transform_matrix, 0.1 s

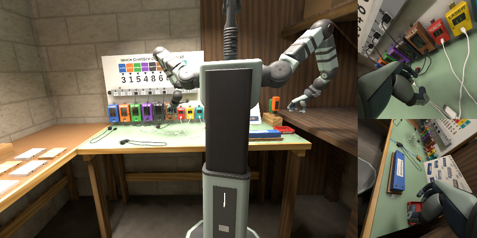R 333 -379 173, 0 0 -100, 42 91 0, 14, tips 14 21 90, 14 58 91, 5 37 62, -9 33 55. L 338 409 128, 14 2 -99, -63 -77 -10, 17, tips 14 -19 90, 14 -60 92, 6 -37 63, -8 -34 55. Base. Camera -885 -40 447, 92 31 -25, 30 -95 -5
right matrix: -0.907 0.420 -0.003 0.333 0.420 0.907 -0.001 -0.379 0.002 -0.002 -1.000 0.173; gripper: 0.014; thumb: 0.014 0.021 0.090; index: 0.014 0.058 0.091; middle: 0.005 0.037 0.062; ring: -0.009 0.033 0.055
left matrix: 0.765 -0.630 0.137 0.338 -0.638 -0.770 0.021 0.409 0.092 -0.103 -0.990 0.128; gripper: 0.017; thumb: 0.014 -0.019 0.090; index: 0.014 -0.060 0.092; middle: 0.006 -0.037 0.063; ring: -0.008 -0.034 0.055
base: 0.000 0.000 0.000

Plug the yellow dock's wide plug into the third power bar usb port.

right matrix: -0.907 0.421 -0.002 0.333 0.421 0.907 -0.002 -0.379 0.001 -0.003 -1.000 0.174; thumb: 0.014 0.020 0.091
left matrix: 0.683 -0.725 0.095 0.323 -0.730 -0.682 0.040 0.429 0.036 -0.097 -0.995 0.122; middle: 0.006 -0.037 0.062
base: 0.000 0.000 -0.001
